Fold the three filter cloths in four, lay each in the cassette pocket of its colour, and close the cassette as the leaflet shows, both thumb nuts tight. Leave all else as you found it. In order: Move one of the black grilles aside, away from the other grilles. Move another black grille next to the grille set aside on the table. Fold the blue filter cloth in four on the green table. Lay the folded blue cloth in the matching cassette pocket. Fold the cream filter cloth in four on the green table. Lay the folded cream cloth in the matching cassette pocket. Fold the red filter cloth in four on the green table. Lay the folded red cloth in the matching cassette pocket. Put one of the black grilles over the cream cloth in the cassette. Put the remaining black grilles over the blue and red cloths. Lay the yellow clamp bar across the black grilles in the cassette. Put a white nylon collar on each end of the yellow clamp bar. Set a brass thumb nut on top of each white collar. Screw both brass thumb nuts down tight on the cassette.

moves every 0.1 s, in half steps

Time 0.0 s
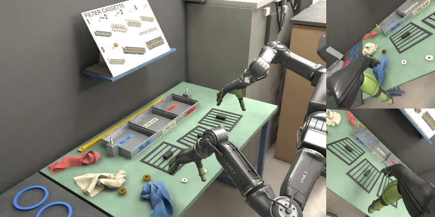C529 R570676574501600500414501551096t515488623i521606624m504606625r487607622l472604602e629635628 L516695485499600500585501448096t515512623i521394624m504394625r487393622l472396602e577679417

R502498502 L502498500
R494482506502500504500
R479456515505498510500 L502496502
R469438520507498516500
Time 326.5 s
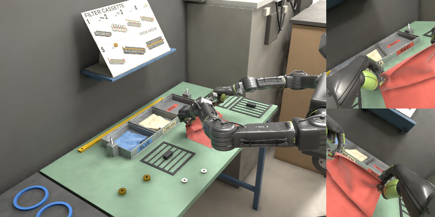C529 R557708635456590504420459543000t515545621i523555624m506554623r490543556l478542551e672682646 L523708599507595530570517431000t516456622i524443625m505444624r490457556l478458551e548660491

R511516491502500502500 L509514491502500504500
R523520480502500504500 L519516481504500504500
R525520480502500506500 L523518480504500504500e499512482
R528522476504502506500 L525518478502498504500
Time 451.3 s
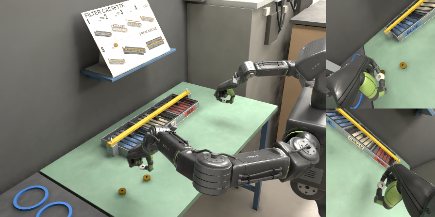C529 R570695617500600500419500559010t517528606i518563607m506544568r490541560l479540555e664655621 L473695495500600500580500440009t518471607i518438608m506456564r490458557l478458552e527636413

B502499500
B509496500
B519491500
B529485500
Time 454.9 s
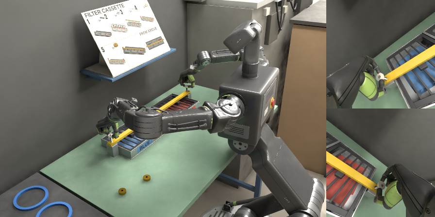C529 R527705686500600500419500558010t517528606i518563607m506544568r490541560l479540555e622657689 L432703563500600500580500440009t517471607i518438608m506456564r490458557l478458552e483639480

hold
hold
R502500498 L502502500
R500504498 L502506500
R500506498 L502506500
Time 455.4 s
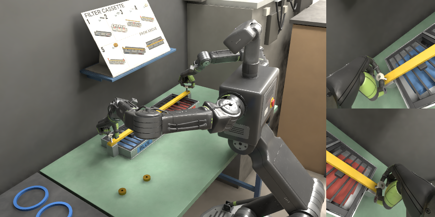C529 R527705686500600500419500558010t517528606i518563607m506544568r490541560l479540555e622658689 L432704563500600500580500440009t517471607i518438608m506456564r490458557l478458552e483639480

R500504498 L502504500
R502504500 L502502498
R502504500 L502502498
R502504500 L502504498
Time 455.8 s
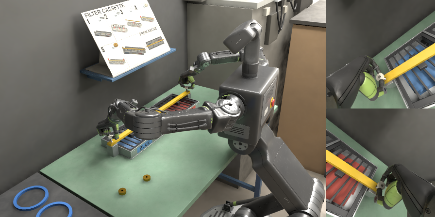C529 R527707686500600500419500558010t517528606i518563607m506544568r490541560l479540555e622658689 L432705563500600500580500440009t517471607i518437608m506456564r490458557l478458552e483639481

R502504498 L502504500
hold
hold
L502498498
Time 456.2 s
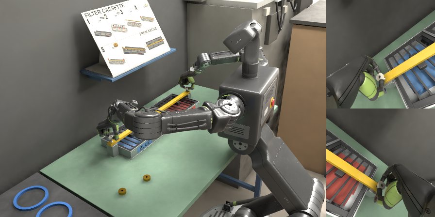C529 R526707686500600500419500558010t517528606i518563607m506544568r490541560l479540555e622658689 L432706563500600500580500440009t517471607i518437608m506456564r490458557l478458552e483640481

hold
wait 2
R502502500 L502502498t501498499
R502506500 L502506498
R502508498 L502508500
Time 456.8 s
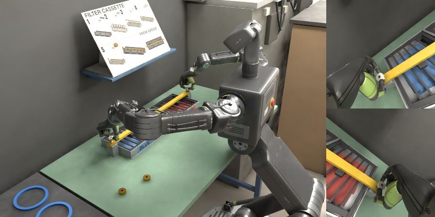C529 R527708686500600500419500558010t517528606i518563607m506544568r490541560l479540555e622658689 L432706563500600500580500440009t517471607i518438608m506456564r490458557l478458552e483640481

R502508498 L502508500
R502508498 L502508500
R502506498 L502508498
R502506498 L502506498
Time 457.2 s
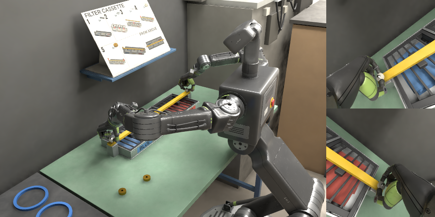C529 R527710686500600500419500559010t517528606i518563607m506544568r490541560l479540555e622659689 L432709563500600500580500440009t518471607i518438608m506456564r490458557l478458552e482641481

R502508498 L502506498
L502504500
hold
hold
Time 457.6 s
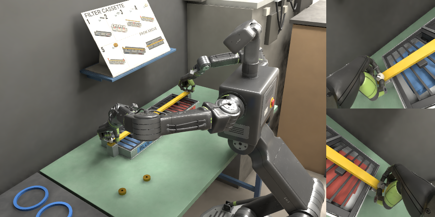C529 R527711686500600500419500558010t517528606i518563607m506544568r490541560l479540555e622659689 L432710563500600500580500440009t518471607i518438608m506456564r490458557l478458552e482641481

Rt499502500i501496499r500501499l500500499
Rt499501500i500497499 Li501504498
Rt500501500i500499500r499500500l501500500 Lt500499500i500501500
R502496500t501498500i500501500r500499501l500500501 L502496498t500501500i500499500
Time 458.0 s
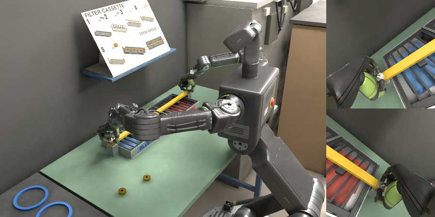C529 R527711686500600500419500558010t517529607i518563608m506544568r490542560l478540554e622659689 L432710563500600500580500440009t518471607i518437608m506456564r490458557l478458552e482641481

Rt500496501i499503500 Lt500504501i500497500
Rt500494501i500505500 Lt499506500i499495499
Rt499492501i499510500m500500503r500500502l500500502 Lt499511500i499488499m500501504r500501504l500500502
R502496500m500500505l501499503 L502494500t499507500i499491500m500500506l501502505
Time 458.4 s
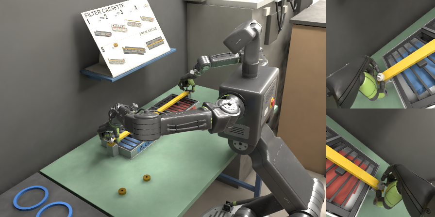C529 R527711686500600500419500558019t517522608i517569608m506544568r490541561l478540555e622659689 L432710563500600500580500440019t517477608i517431607m506456565r490458558l478458552e482641481

R502482500t499497499m500500505r500500504 L502482500t499503499m500500506l500501504
R502466498r500500502l501499502 L502468500m500500506r500500502e504486498
R502460498t500500499m500500502r500500502l500500502 L502460498r500500502l500500502e504480500
R500460498r500500502 L502460500
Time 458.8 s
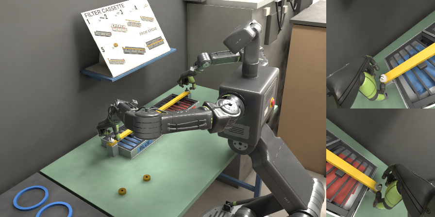C529 R527706686500600500419500559025t516519607i517575608m506543573r490541564l479539559e623658689 L433704563500600500580500440025t516481607i517426608m506456573r490459562l478460556e483639481

R500460500 L500460500r500500502
R502464500 L500462500r500500502l500500501
R502476498 L502476498r500500502
Ll501500501
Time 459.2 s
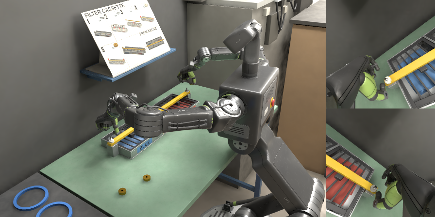C529 R527699686500600500419500559025t516519607i517575608m506543574r490541566l478539560e622656689 L433697563500600500580500440025t516481607i517426608m506456574r490459564l478460558e484637480

Lr500501501
Lr500501501
Ll500501501
Rt500498504i500503506m500500505
Rt502491512i501513514m499505522
Rt501480517i502524516m499528544
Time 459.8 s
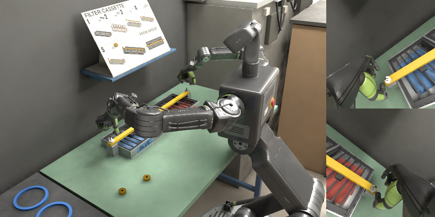C529 R527699686500600500419500558030t517516612i516580615m506543582r490541566l478539560e622656689 L433697563500600500580500440025t516481607i517426608m506456574r490460566l478461560e484637480

Rt498473512i504526509m500552544
Rt500479505i505513503m501555527
Rt498488499i505505499m502538507
Ri504502500m501517500
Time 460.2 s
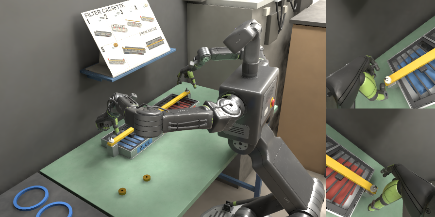C529 R527699686500600500419500558096t517490624i522603625m506601626r490541566l478539560e622656689 L433697563500600500580500440025t516481607i517426608m506456574r490460566l478461560e484637480

Ri502503499
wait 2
Li500500501
Lt501503505i500495507m500500507
Lt502511514i501484516m499495526
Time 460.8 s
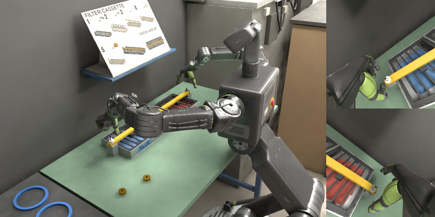C529 R527699686500600500419500558096t515488623i524606624m506606626r490541566l478539560e622656689 L433697563500600500580500440026t516481608i516424610m506457575r490460566l478461560e484637480

Lt500522517i502474515m499471545
Lt498526511i506477508m498448542
Lt500521503i506489502m499450525
Lt499510499i505495499m503463506
